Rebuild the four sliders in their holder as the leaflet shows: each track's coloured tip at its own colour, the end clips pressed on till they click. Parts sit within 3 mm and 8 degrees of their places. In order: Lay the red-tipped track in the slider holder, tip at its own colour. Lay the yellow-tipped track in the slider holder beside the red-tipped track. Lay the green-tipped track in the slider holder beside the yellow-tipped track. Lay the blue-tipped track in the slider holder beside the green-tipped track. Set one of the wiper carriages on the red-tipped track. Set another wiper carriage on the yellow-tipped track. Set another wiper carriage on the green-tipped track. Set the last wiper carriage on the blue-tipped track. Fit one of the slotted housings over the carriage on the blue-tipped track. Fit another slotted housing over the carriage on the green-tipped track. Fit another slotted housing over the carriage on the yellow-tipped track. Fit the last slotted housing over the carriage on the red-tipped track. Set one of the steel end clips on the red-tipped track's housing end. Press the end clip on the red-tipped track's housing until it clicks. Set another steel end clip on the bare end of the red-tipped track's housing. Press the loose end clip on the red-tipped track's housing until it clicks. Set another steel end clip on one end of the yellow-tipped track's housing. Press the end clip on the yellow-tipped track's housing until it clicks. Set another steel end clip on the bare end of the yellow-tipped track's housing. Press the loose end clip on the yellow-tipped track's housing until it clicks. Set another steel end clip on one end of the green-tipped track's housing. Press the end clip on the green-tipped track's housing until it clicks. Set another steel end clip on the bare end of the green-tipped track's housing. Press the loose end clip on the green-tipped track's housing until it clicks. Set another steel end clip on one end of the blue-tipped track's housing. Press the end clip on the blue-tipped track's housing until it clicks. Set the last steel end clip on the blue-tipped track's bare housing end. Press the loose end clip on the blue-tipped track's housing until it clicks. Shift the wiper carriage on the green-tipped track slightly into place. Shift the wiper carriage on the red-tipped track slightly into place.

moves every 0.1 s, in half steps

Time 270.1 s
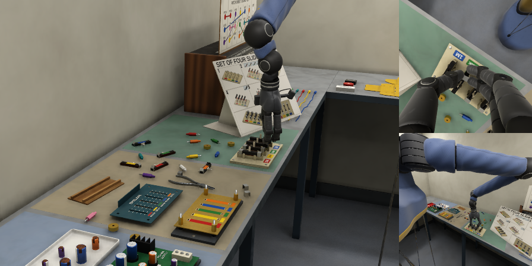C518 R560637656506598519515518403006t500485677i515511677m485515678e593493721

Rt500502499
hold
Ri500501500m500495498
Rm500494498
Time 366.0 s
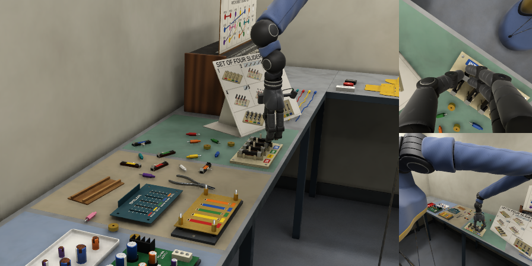C518 R564639668504599513515512402004t500486676i515509676m485515678e613491728

R507500505477500507500
R505500503479500509500
R502502502485500506500
R502504500490500503500
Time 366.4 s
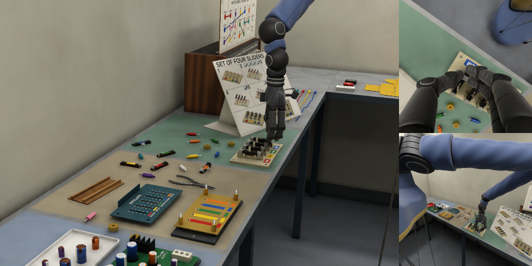C518 R564640668499600499515499401004t500486676i515509676m485515678e622485731

R502504500
R502502500498500502500
hold
hold
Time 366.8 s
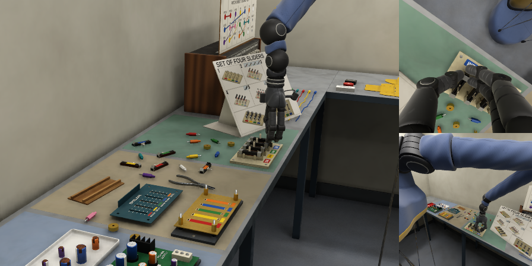C518 R564641668499600497515497401004t500486676i515509676m485515678e624485731

hold
hold
R502500498
R502502498
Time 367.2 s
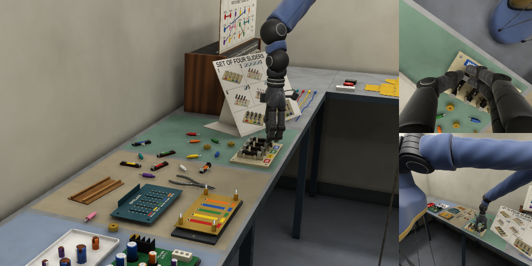C518 R564641668498600497515497401004t500486676i515509676m485515678e624485731

R502504498
R502504498
R502504498
R502496498
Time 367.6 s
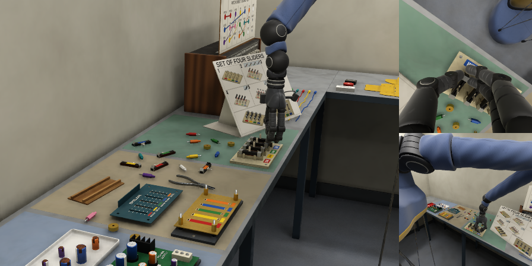C518 R564642668498600497515497401004t500486676i515509676m485515678e623485731

hold
hold
hold
hold
